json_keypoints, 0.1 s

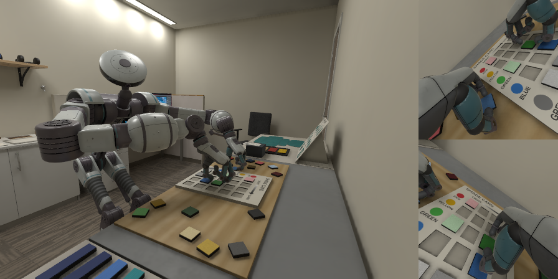R 821 -29 31, -2 0 -100, 99 13 -2, 23, tips 25 29 133, 25 87 135, 8 56 79. L 787 209 14, 0 0 -100, -95 30 0, 19, tips 24 -30 133, 26 -85 135, 9 -54 92. Base. Camera 1230 -721 368, -54 82 -19, 83 55 3
{"right": {"points": [823.4, -29.5, 151.0, 800.2, -32.3, 31.3, 842.3, -26.6, 30.6], "thumb": [24.6, 28.5, 133.3], "index": [25.3, 86.6, 135.3], "middle": [8.5, 56.3, 78.9]}, "left": {"points": [787.4, 209.3, 133.8, 768.2, 215.1, 13.8, 805.8, 203.3, 13.7], "thumb": [24.3, -29.7, 133.0], "index": [25.6, -84.8, 134.8], "middle": [8.6, -54.1, 92.1]}, "base": [0.0, 0.0, 0.000]}

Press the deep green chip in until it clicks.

{"right": {"points": [811.9, -36.1, 159.0, 780.1, -39.9, 41.1, 826.2, -33.7, 37.6], "thumb": [24.6, 25.6, 133.1], "index": [24.4, 90.2, 135.3], "middle": [8.5, 54.8, 86.4]}, "left": {"points": [787.2, 209.5, 133.7, 769.5, 214.7, 13.7, 804.1, 203.9, 13.7], "thumb": [24.8, -30.9, 132.2], "index": [25.5, -81.4, 133.8], "middle": [8.6, -54.0, 88.8]}, "base": [-0.1, 0.0, 0.000]}
